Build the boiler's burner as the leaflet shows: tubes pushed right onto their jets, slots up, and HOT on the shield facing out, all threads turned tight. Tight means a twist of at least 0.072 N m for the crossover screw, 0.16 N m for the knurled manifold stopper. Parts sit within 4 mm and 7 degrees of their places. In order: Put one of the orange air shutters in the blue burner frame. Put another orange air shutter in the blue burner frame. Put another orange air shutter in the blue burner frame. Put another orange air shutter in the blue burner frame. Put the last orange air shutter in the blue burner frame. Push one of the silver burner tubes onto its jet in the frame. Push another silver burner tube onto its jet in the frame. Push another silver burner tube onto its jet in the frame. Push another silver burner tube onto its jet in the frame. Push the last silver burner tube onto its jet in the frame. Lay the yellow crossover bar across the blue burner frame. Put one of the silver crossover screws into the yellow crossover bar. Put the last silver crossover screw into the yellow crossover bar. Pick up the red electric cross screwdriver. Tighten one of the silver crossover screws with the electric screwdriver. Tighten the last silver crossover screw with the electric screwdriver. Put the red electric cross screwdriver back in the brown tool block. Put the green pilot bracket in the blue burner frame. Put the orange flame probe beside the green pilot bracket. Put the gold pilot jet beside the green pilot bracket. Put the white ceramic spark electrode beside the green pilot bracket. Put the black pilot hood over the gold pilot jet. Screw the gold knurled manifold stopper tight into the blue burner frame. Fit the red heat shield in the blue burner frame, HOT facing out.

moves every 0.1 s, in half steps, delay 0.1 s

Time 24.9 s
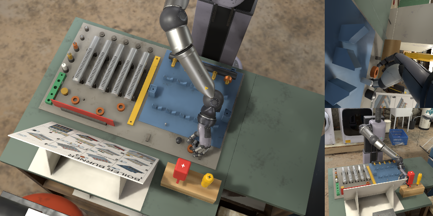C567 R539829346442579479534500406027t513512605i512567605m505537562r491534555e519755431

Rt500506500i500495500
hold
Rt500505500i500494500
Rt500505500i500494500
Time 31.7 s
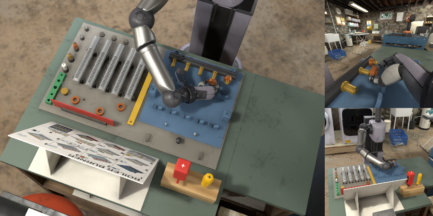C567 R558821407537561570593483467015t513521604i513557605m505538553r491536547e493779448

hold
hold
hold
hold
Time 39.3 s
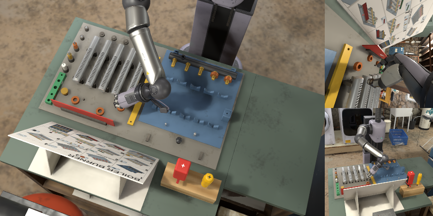C567 R475813385474581552410499456027t513512605i512567606m505536562r491534555e492753443

R492542500
R499526502502504501500
hold
hold
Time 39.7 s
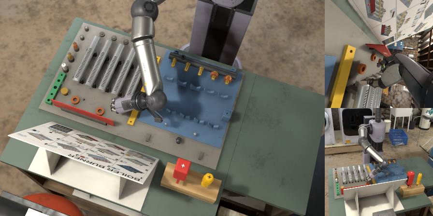C567 R474819385476579556408500461027t513512605i512567606m505536562r491534555e496757440

hold
hold
hold
hold
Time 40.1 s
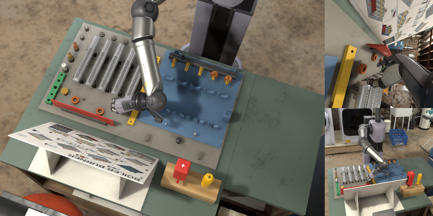C567 R474819385476579556408500461027t513512605i512567606m505536562r491534555e496758440

hold
hold
hold
hold
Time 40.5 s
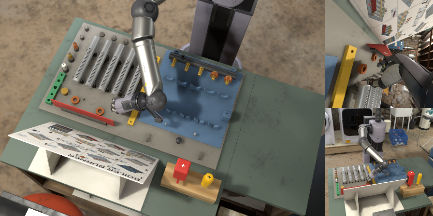C567 R474819385476579556408500461027t513512605i512567606m505536562r491534555e496758440

hold
hold
hold
hold
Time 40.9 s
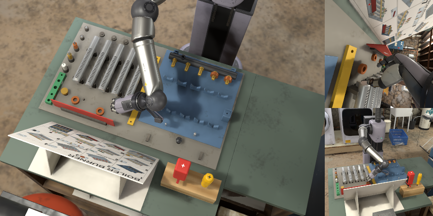C567 R474819385476579556408500461027t513512605i512567606m505536562r491534555e496758440

hold
hold
hold
hold
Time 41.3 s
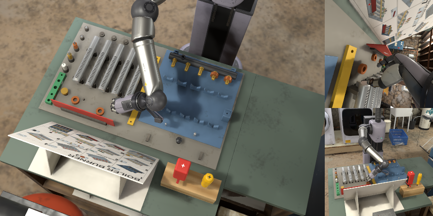C567 R474819385476579556408500461027t513512605i512567606m505536562r491534555e496758440

hold
hold
hold
hold
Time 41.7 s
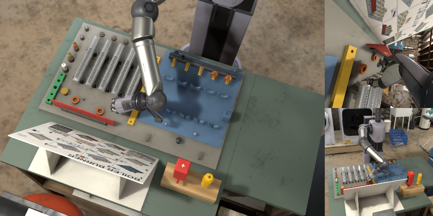C567 R474819385476579556408500461027t513512605i512567606m505536562r491534555e496758440

hold
hold
hold
hold
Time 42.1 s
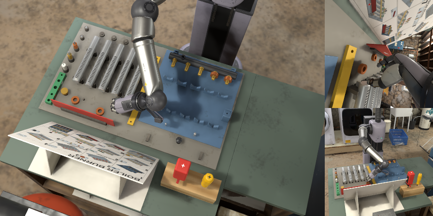C567 R474819385476579556408500461027t513512605i512567606m505536562r491534555e496758440

hold
hold
hold
hold
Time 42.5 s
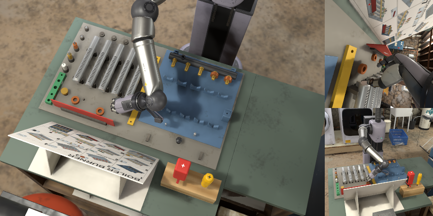C567 R474819385476579556408500461027t513512605i512567606m505536562r491534555e496758440

hold
hold
hold
hold
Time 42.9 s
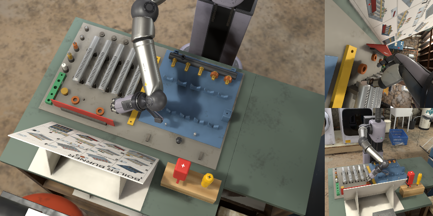C567 R474819385476579556408500461027t513512605i512567606m505536562r491534555e496758440

hold
hold
hold
hold
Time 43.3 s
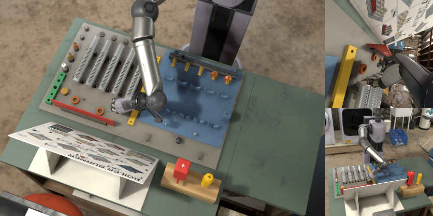C567 R474819385476579556408500461027t513512605i512567606m505536562r491534555e496758440

hold
hold
hold
hold
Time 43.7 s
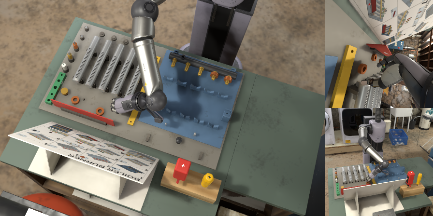C567 R474819385476579556408500461027t513512605i512567606m505536562r491534555e496758440

hold
hold
hold
hold
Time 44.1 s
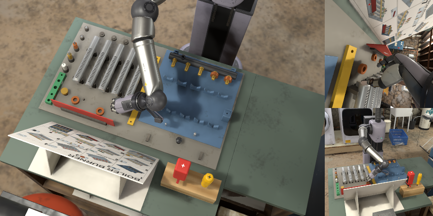C567 R474819385476579556408500461027t513512605i512567606m505536562r491534555e496758440

R501506502
R501516502
R501534504
R501548504
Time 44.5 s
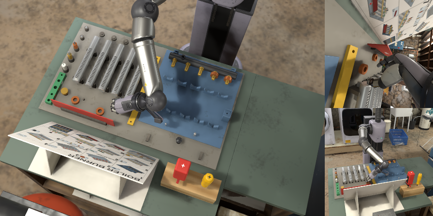C567 R474821385476579556408500461027t513512605i512567606m505536562r491534555e496759440

R501548504
R503538503
R504522501
hold
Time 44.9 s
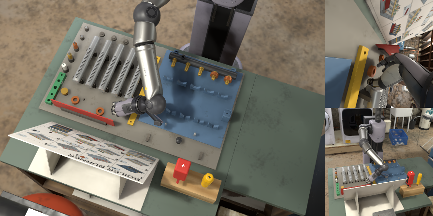C567 R474828385476579557408500461027t513512605i512567606m505536562r491534555e498763439

R502502501
hold
hold
hold
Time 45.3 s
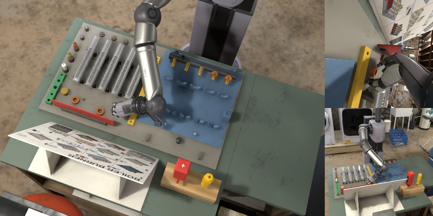C567 R474829385476579556408500461027t513512605i512567606m505536562r491534555e498763439

hold
hold
hold
hold
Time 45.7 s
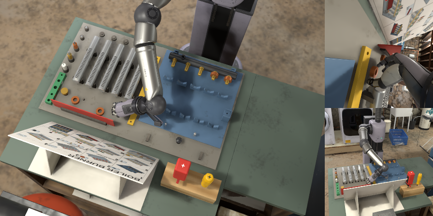C567 R474829385476579556408500461027t513512605i512567606m505536562r491534555e498763439

hold
hold
hold
hold
